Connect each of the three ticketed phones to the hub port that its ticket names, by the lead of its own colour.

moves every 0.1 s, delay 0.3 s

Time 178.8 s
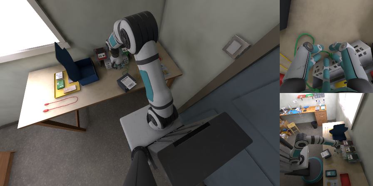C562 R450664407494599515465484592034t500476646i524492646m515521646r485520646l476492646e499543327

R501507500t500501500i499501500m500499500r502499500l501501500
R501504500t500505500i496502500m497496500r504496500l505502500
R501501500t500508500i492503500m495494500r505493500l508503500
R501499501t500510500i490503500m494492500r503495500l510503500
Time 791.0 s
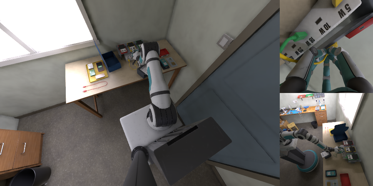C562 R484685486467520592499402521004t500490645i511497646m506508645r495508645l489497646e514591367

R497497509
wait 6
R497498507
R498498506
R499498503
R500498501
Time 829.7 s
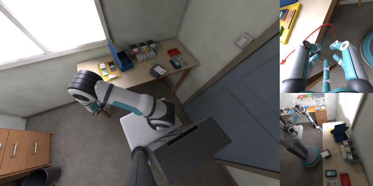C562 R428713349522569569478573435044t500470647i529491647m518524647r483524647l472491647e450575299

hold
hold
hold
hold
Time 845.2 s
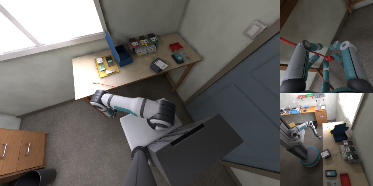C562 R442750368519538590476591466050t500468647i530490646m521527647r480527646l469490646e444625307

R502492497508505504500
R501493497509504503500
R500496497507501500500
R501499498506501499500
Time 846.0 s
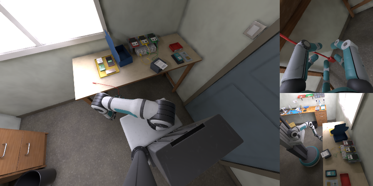C562 R442748366523527594472594480050t500467646i532489646m520527647r481527646l468490647e444630304

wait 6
R500498500
hold
hold
hold
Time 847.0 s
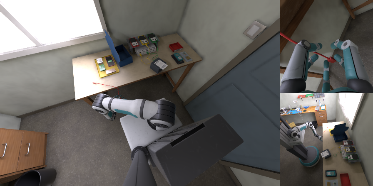C562 R442748366523525594472594482050t500467646i532489646m520527647r481527646l468490647e444632304

R500499500500499498500
R499498500499498496500t500501500i499501500m499498500r501499500l502501500
R499499499499498496500t500505500i496502500m497496500r503496500l505502500
R499500499499499497500t500508500i493503500m495493500r505493500l509503500
R500501499500499497500t500510500i490503500m494491500r506491500l510503500
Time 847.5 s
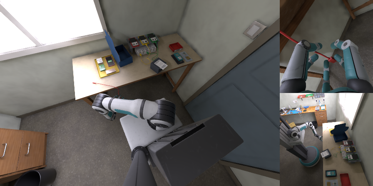C562 R442748367523524594475595481050t500468646i532489646m519527647r481527646l469490647e444632304

R500501499500499498500t500505500i491503500m497496500r503496500l506502500
R500502499500500498500t500504500i496501500m496496500r500501500l505501500
R500502500m497498499r503498499l503501499
Rt500505498i495501497m494493496r506493496l507502496
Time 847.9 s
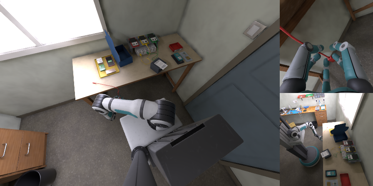C562 R441748366522524594480596480032t500477647i523493647m516519647r485520647l478493647e444633303

R501500499t500508496i490503495m491489493r510488494l512504494
Rt500510495i486504493m488487491r512486492l514505492
Ri490503495m489490493r511490493l510503495
Rt500503499i496501498m490495495r510494495l504502498
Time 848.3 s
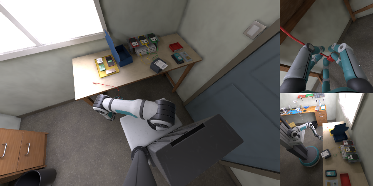C562 R441749366523524594481596480027t500480646i520493645m515516646r485517646l483494645e444634303

Ri501500501m491497497r508497497l501501500
Rt500499501i503499502m492498498r507499498l499501501
Rt500498501i504499503m493500499r506500499l498500502
Rt500498502i505499503m493501499r505501500l497500502
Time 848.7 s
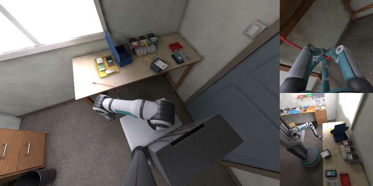C562 R441749366523524594481596480017t500486643i510496641m515510644r486511644l490496642e444634303

Rt500498502i505499503m494502500r505501500l497499502
Ri504499502r505501500l497499502
hold
Rt500495501i504499502m499505501r502504500l494498502
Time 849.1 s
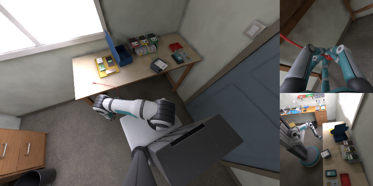C562 R441749366523524594481596480020t500484645i515495644m514511645r485513646l487496644e444634303

Rt500499501i502499502m496502501r504503500l498499502
Rt500503501i498501501m494499500r504502500l501500501
Rr503501500
Ri495501500l503501500
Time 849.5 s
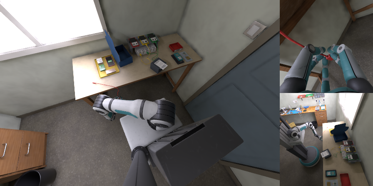C562 R441749366523524594481596480026t500481646i519494646m515515647r485516647l483495646e444634303

Rt500503498i495501498m493495496r508494497l505502498
Rt500507496i490503495m489490493r512489494l511504495
Rt500511494i486505491m486485489r515485490l516505491
Rt500509495i489504493
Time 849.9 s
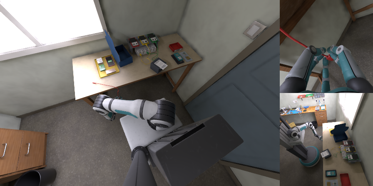C562 R441749366523524594481596480022t500485647i515495646m514514648r484517648l486495647e444634303

Rl511504493
Rm485491491
Rt500502499i498500499m488495495r507497497l505501497
Rt500499500i501499501m491498497r505500499l501500499
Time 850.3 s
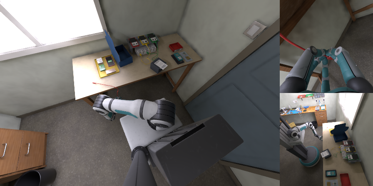C562 R441749366523524594481596480011t500490644i508498642m514508646r489508644l492498644e444634303

hold
Ri501499501r505500499l501500499
Rt500501500l502500499
Rt500502500r507499498l503500499
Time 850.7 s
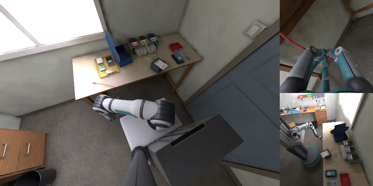C562 R441749366523524594481596480013t500488644i509497643m514509646r488509645l490498644e444634303

hold
hold
Rr506499498
R500497499499500500500t500501500i501500501m491499498r505500499l501499500
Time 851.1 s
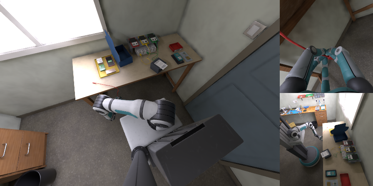C562 R441749366523524594481596480014t500488645i509497643m514509646r487509645l490498645e444634303

R499487492495502503500
R498475483492504506500r506500499
R497466478490505507500m491498497l502500499
R497463476488506507500t500502499l503500499
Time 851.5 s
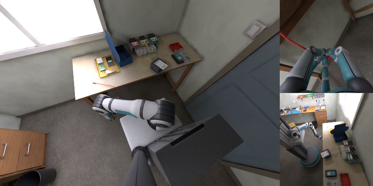C562 R441749365523525594480596479014t500488646i510497644m514509647r487510646l490498645e444633303

R497462476487507508500t500501499l502499499
R497462478486507508500t500501500i501500501m492499498r505501499l501499500
R497462482486507507500
R498463485486507507500t500501500i502499501m493500498
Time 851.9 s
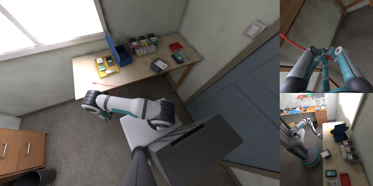C562 R439733355526545585467587464014t500488646i510497644m514509647r487510646l489498646e441605298

R498464488486507507500
R498465490486507508500
R499465492486507508500r505501500l501499500
R500466494486506507500m493499499
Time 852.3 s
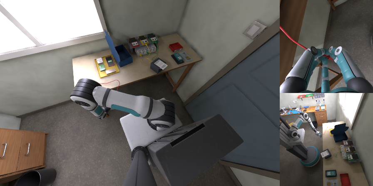C562 R438718347528564571454574451015t500488646i511496645m514510647r487510646l489497646e448580298

R499466496485506507500
R499467497485506508500i501500501
R500467498486507508500
R500467500487507508500
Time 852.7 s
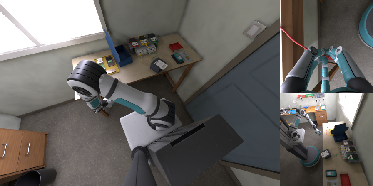C562 R437704344525581553441557442015t500488646i512496645m513510648r487511647l488497647e460560301

R500467502487508508500
R501467503488509508500
R500468504488510509500
R500468505489510509500
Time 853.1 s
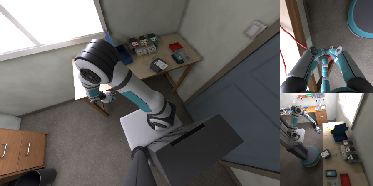C562 R436693343520591536431539439015t500488646i512496646m513510648r487511647l488497647e471549303

R500469507490511508500
R501470508491511508500
R501472509492512509500
R501472510493513509500
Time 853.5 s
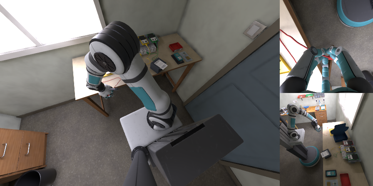C562 R435678345510598516417517447014t500488646i512496646m513511648r488511647l488497647e487538304

R500472511494513509500
R500473511495513509500
R501474511495513509500
R501473511496512509500
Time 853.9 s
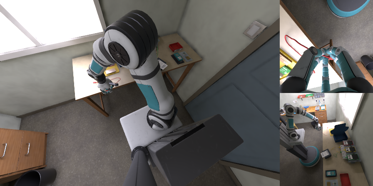C562 R434666349498600505407500462014t500488646i512496646m513511648r488511647l488497647e497533304

R501473511496513510500
R501473511497513510500
R501474511497513510500
R501474511498512510500
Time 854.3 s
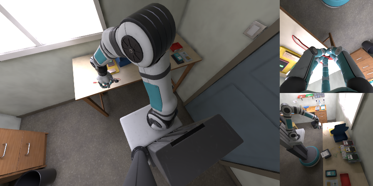C562 R434654354485599500403485481014t500488646i512496646m513511648r488511647l488497647e505530302

R501474510498512510500
R501476509499511509500
R502486505499507505500
R502495502
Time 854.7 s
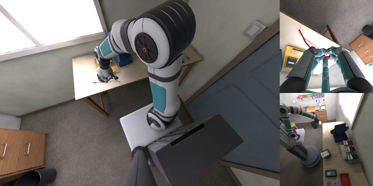C562 R433643359470595501405470500014t500488646i512496646m513511648r488511647l488497647e512528298

hold
hold
hold
hold
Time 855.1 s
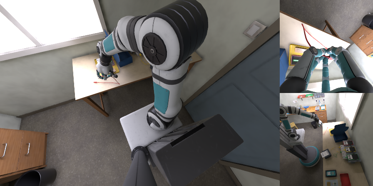C562 R433640360466594502406466506014t500488646i512496646m513511648r488511647l488497647e514527297

R501499499
hold
hold
hold
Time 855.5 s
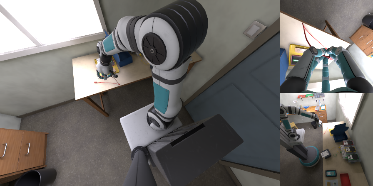C562 R433640360466594502406466506014t500488646i512496646m513511648r488511647l488497647e514527297

hold
hold
hold
hold
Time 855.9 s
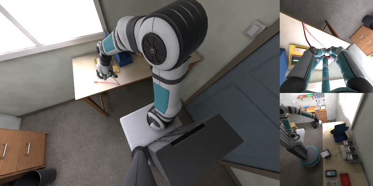C562 R433640360466594502406466506014t500488646i512496646m513511648r488511647l488497647e514527297

hold
hold
R503509496501495497500
R504519493501490493500
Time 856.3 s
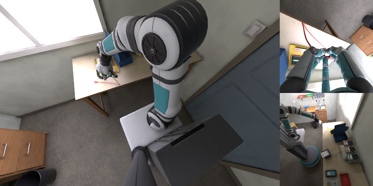C562 R433640360466594502406466506014t500488646i512496646m513511648r488511647l488497647e514527297

R504524491502488490500
R505524491502488490500
R505524490503488491500
R505524491503488491500
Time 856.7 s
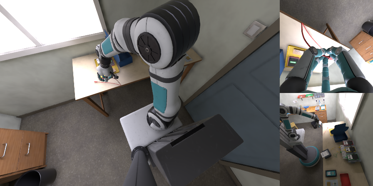C562 R434647358475597500403475494014t500488646i512496646m513511648r488511647l488497647e510529299

R505524490504487490500
R505524491504487490500
R505525490504487491500
R504525490505488492500t500498500i501499501m496501498l498499500
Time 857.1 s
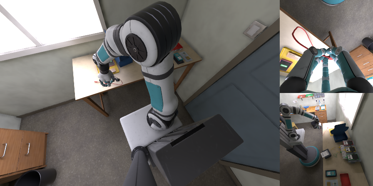C562 R436658354489599501404490476014t500488646i512496646m513511648r488511647l488497647e504531303

R505525490506488492500m495501498r504501500l498498500
R505525491506488491500t500498500m494501497r505501499l498498499
R505526491507488491500i501500500r505501499
R504527492508488492500m493500497r506501499
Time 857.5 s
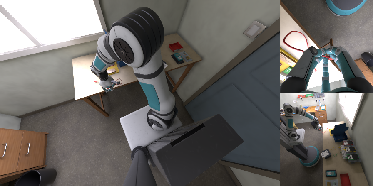C562 R438669350502600507409504458015t500487646i513496647m513512648r488511647l486496647e496534305

R504527493509489492500m492500498r507501499
R504528494510490491500m491500498
R504529495511490492500m490499497r508500498l501500500
R504529496512491492500r508500498
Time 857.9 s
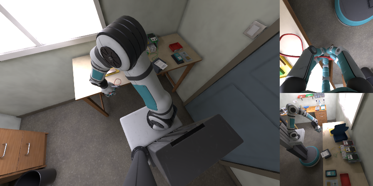C562 R440681347513597520420522444016t500486646i514496647m512512647r489512647l485495646e486539305

R504529498513492492500m489498497r509500498l502500500
R503530499513492492500
R502530500514493493500m488498496r510499497
R502529501514494493500m488497495
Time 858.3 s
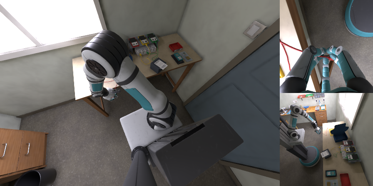C562 R441694346521590538432541439017t500486646i514496647m512513648r489513648l485495647e473548305

R503529503514494493500m487497495r511499496l502500499
R503530504514494493500
R503530506514494493500m486497494r512499496
R503530507514494492500
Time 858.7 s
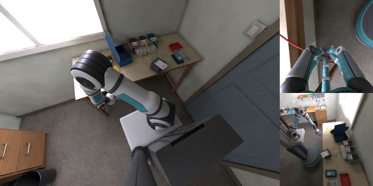C562 R442707348526578557444561444017t500486646i514496647m512513648r489513648l486495647e459562303

R504531509514494493500m485496494r513498495l502501499
R504532511514494493500
R504532514514494493500m484496494r514498495
R504532517514494493500m484496493r515498495l502501500
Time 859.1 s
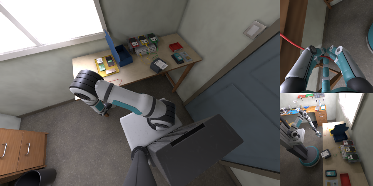C562 R443718351529563572455575452016t500486646i514496647m511512647r489513648l486495647e450577301

R505532521513494492500m483496493
R506532523513494492500r516497494
R505530522512494493500m482496492l502502499
R505526519510495494500r517497493
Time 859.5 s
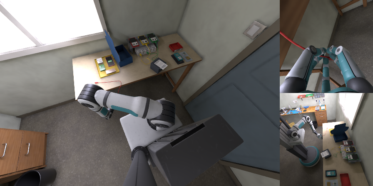C562 R445734359528541587470590467016t500486646i514496647m511512648r489513648l486495647e442607302

R503514511
R502504504502499499500m481496491
Rr518496492
Rm480496491
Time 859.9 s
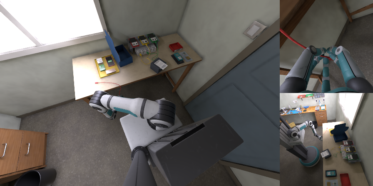C562 R447744367525526593480596479016t500486646i514496647m511512648r489513648l487495647e443627305

Rr519496492
Rl501501498
Rm479496491r520496491
hold
